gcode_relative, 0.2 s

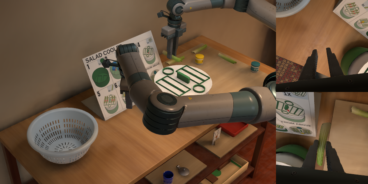R 710 -108 167, 1 0 -100, -18 -98 0, 22. L 594 375 216, 10 -18 -98, 50 -84 21, 26. Base. Camera -174 1349 1172, 48 -65 -59, -79 -61 2

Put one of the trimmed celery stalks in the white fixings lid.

T1 G91 G1 X-23.5 Y37.9 Z29.8 A0.0 B-0.1 C0.2 S20.4
